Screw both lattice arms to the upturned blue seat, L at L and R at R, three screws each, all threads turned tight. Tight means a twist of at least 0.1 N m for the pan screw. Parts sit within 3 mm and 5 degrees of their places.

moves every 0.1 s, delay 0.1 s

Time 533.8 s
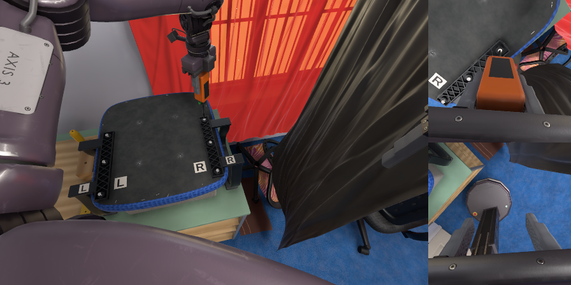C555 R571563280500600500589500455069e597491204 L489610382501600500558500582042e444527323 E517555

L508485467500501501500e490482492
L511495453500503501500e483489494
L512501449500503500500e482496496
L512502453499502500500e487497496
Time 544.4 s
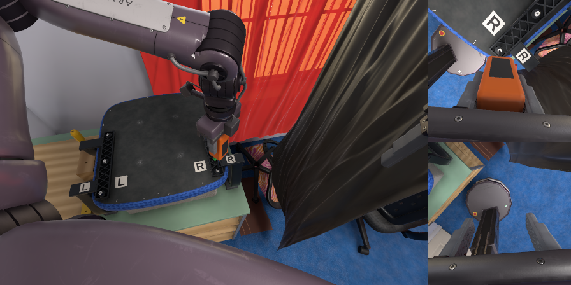C555 R571564281500600501589501455069e597491206 L503612325500600500561500579042e433518320 E517555

L499507499
hold
hold
hold
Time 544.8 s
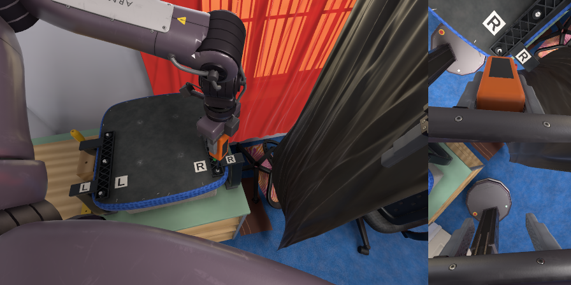C555 R571564281500600501589501455069e597491206 L503612325500600500560500580042e433518320 E517555

hold
hold
hold
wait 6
L498505499500499500500
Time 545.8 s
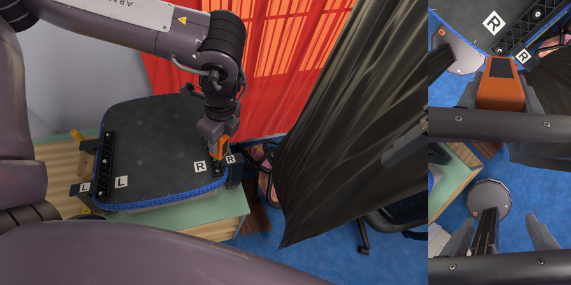C555 R571564281500600501589501455069e597491206 L503612325500600500560500580042e433518320 E517555

L498502499500496500500
L498497499500496499500
L498490499
L498481498501501500500
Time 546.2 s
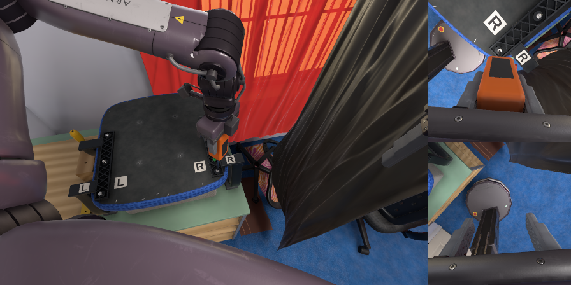C555 R571563281500600501589501455069e597491205 L502612325500600500557500582042e432518319 E517555

L495477495501504500500e498482490
L489482491500511500500e492479486
L482489488500518500500e485486487
L479493487500520500500
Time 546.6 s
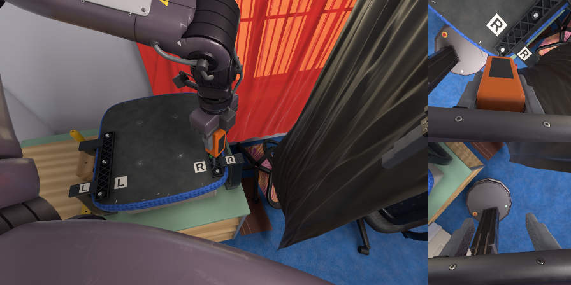C555 R571564280500600501589501455069e597491205 L499604323500600500566500575042e429512315 E517555

L480494488500519500500
L483496491500516500500
L488497493500511500500
L494498495500505500500
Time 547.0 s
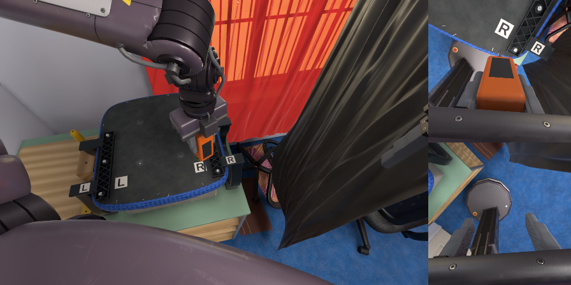C555 R571564281500600500589500455069e597491205 L492602318501600500583499555042e421511310 E517555

hold
hold
hold
hold
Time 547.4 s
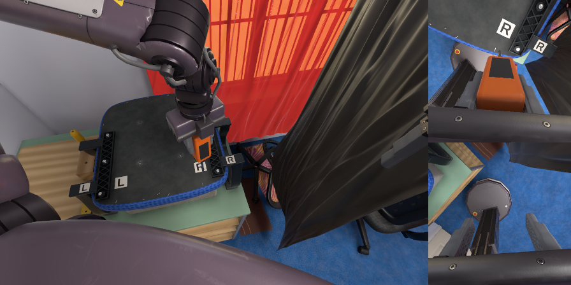C555 R571564281500600501589500455069e597491205 L491602318501600500585499553042e419511310 E517555

hold
B499503501
B496510505
L498499499500501500500 B491521510
B485533514
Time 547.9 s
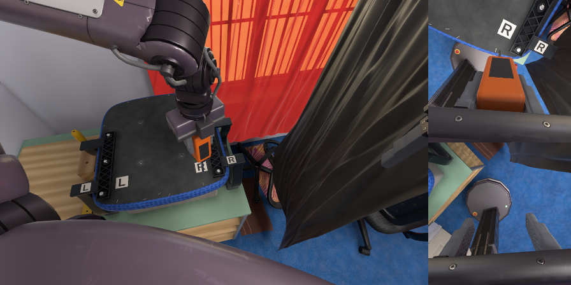C555 R571564280499600501589501455069e595491205 L490602318500600500585500553042e417511310 E517555

B481542518
B478549522
B476553524
B475555524
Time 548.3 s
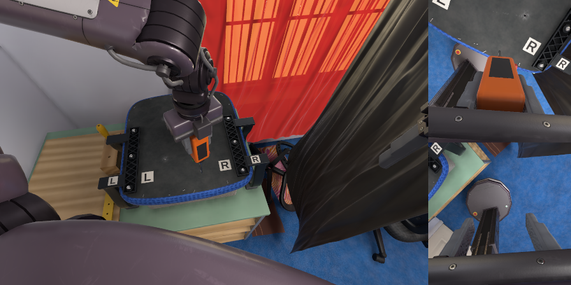C555 R570564280500600501589501455069e592491206 L489602318500600500585500552042e412511308 E517555

B476554524
B477552523
B479547521
B482540518
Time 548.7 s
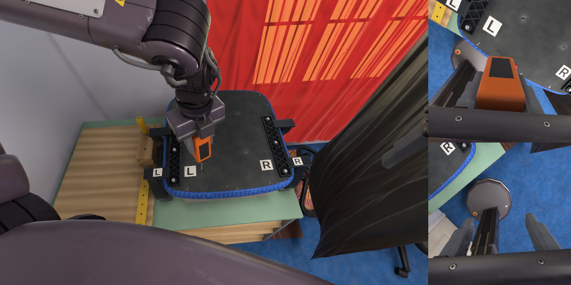C555 R571564280500600500589500455069e598491205 L491602318501600500585499552042e420511310 E517555

B486531515
B490521510
B495510504
hold
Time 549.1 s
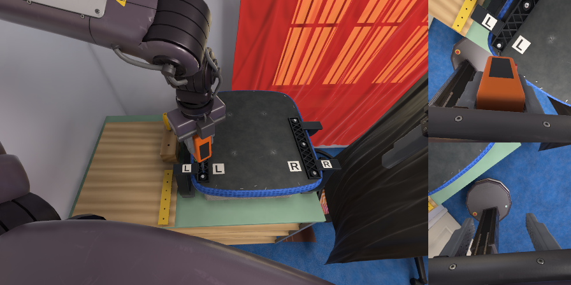C555 R572563281500600500589500455069e600491205 L492602318501600500585499552042e422511310 E517555

hold
hold
hold
hold
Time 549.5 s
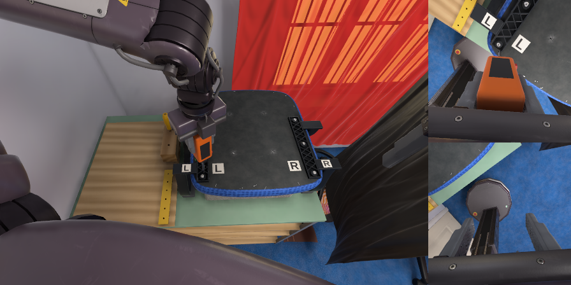C555 R571564281499600500589501455069e596491205 L491602318500600500585500552042e418511310 E517555

hold
hold
hold
hold
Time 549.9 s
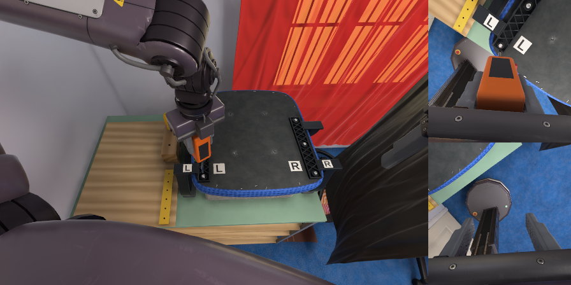C555 R571563280500600501589500455069e598491205 L491602318501600500585499552042e420511310 E517555

L503504499
L503509497
L502510497
L501508497
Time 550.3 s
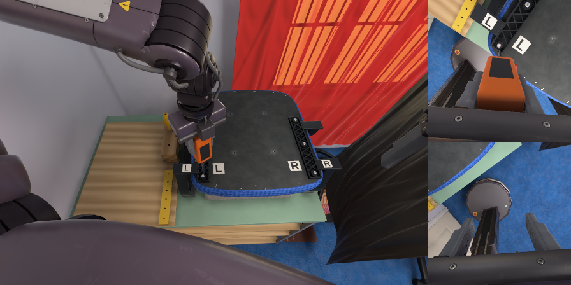C555 R571564281500600500589501455069e597491205 L491604318500600500585500552042e420512311 E517555

L500504498
hold
hold
hold
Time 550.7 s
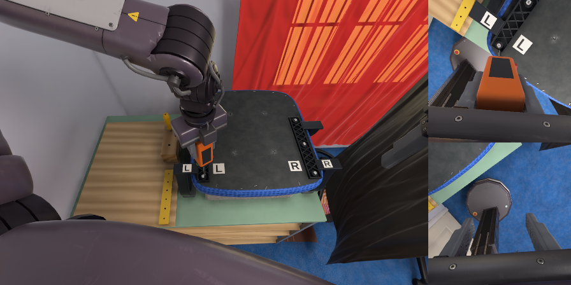C555 R571564280500600501589500455069e597491205 L492607317500600500585500552042e421513312 E517555

L496502503
L493506506
L494507504
L497505501500500501500
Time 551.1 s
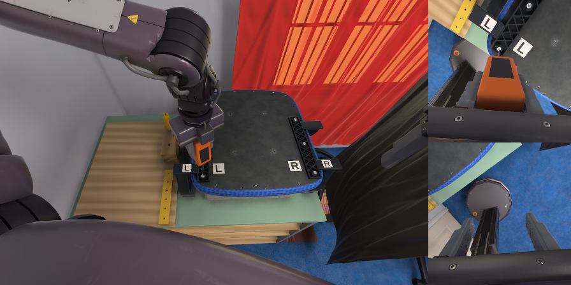C555 R571564281500600501589501455069e597491205 L490609319500600500585500552042e420514313 E517555

L500504499
L501504498500500500500
L500504499
L499505499
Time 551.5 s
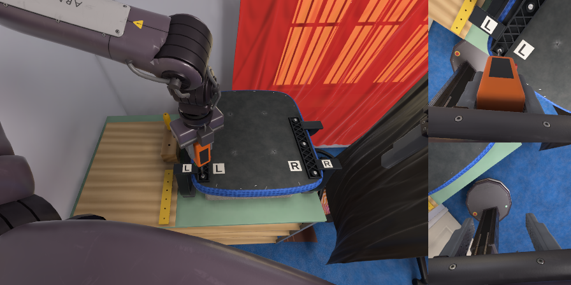C555 R571564281500600501589500455069e597491205 L490611320500600500585500552042e421515314 E517555

hold
hold
L499506499
hold
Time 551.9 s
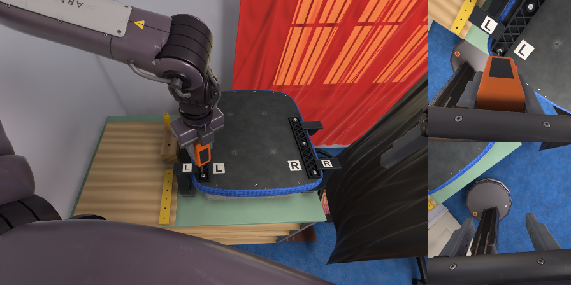C555 R571564281500600501589501455069e597491206 L490611320500600500585500553042e421515314 E517555

L499506499
R499499499
hold
L499506499
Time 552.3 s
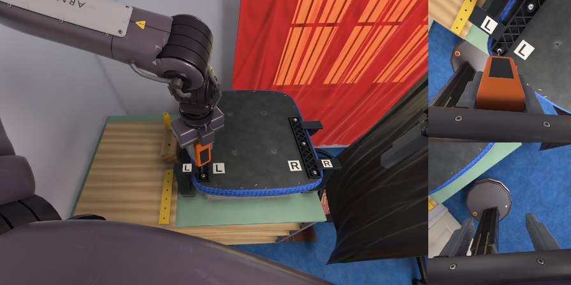C555 R571564281500600501589501455069e597491206 L490611320499600500585501553042e422515314 E517555

hold
L499506499
hold
hold
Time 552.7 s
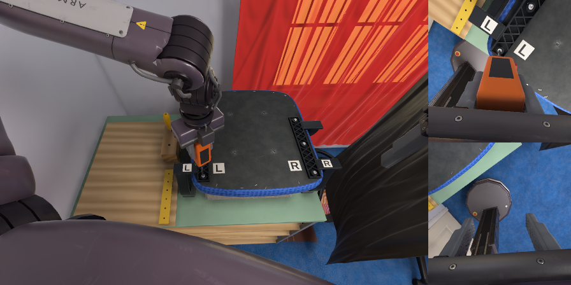C555 R571564281500600501589501455069e597491206 L490611320499600500585501553042e422515314 E517555

L499506499
hold
hold
L499506499
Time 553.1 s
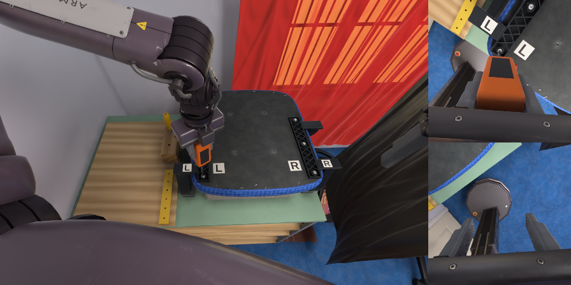C555 R571564281500600501589501455069e597491206 L490612320499600500585501553042e422515315 E517555

hold
hold
L499506499
hold
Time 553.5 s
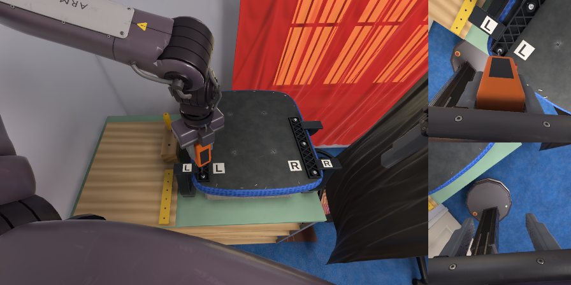C555 R571564281500600501589501455069e597491206 L490612320499600500585501553042e422515315 E517555

hold
L499506499
hold
hold
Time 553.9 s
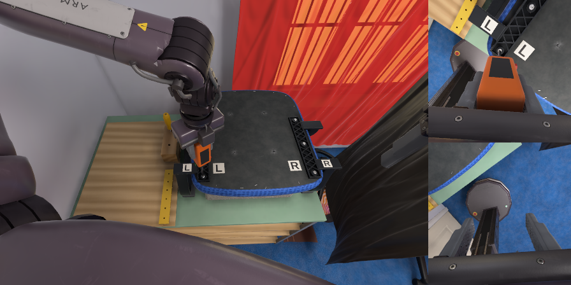C555 R571564281500600501589501455069e597491206 L490612320499600500584501554042e422516315 E517555

hold
hold
hold
L498506499
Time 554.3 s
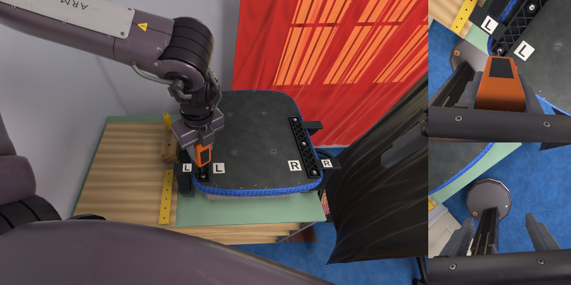C555 R571564281500600501589501455069e597491206 L490612320499600500584501554042e422516315 E517555

hold
hold
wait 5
L499504499500498500500
L499502499500495500500
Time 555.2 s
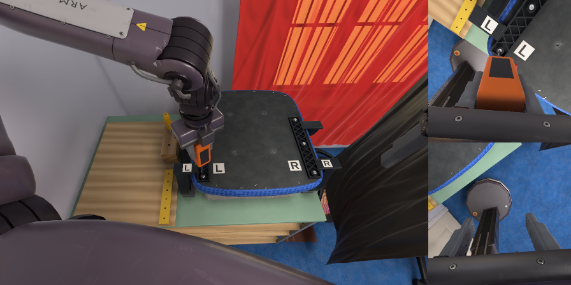C555 R571564281500600501589501455069e597491206 L490612320500600499584501554042e422516315 E517555

L499496498
L499490499
L499483503e498491494
L499480510e499490494
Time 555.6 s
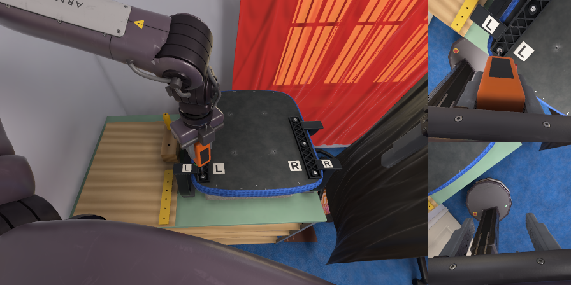C555 R571564281500600500589500455069e597491205 L490610320500600499582501557042e421515313 E517555

L499487525500501500500e503495499
L500497540500503500500e508500504
L500502546500503500500e512502506
L500502544501503500500e513502506
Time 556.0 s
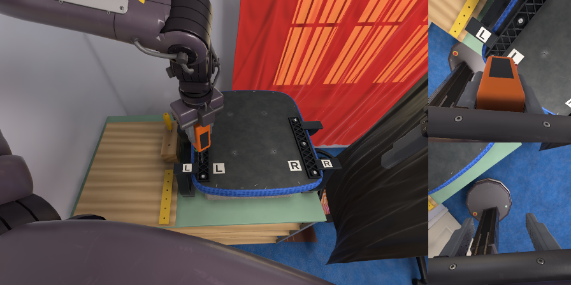C555 R571564281500600501589501455069e597491206 L490605329500600499583501556042e422513313 E517555

L500501534e512501505
L499500522501501500500
L499498510
L499498501
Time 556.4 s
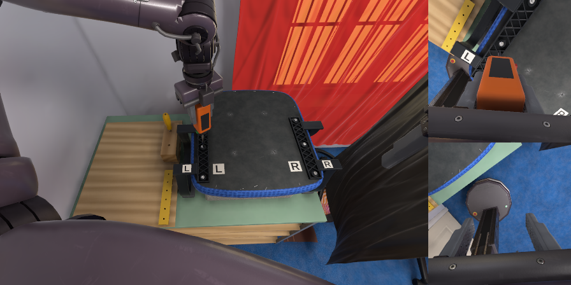C555 R571564280500600500589500455069e597491204 L490607346499600499585501553042e426514314 E517555

hold
hold
hold
hold
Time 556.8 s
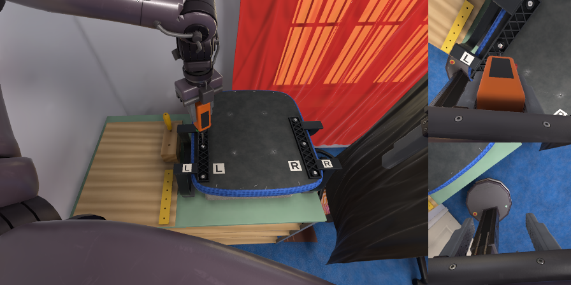C555 R571563280500600501589500455069e597491205 L490607347500600500585500553042e427514315 E517555

hold
hold
L499498499
hold
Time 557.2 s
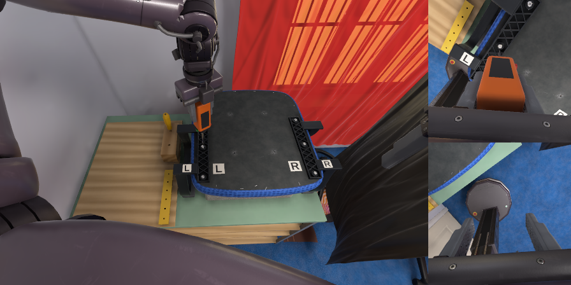C555 R571564280500600500589500455069e597491205 L490607347499600500585501553042e427514315 E517555

L500499499
hold
L498501500500501499500
L496505503
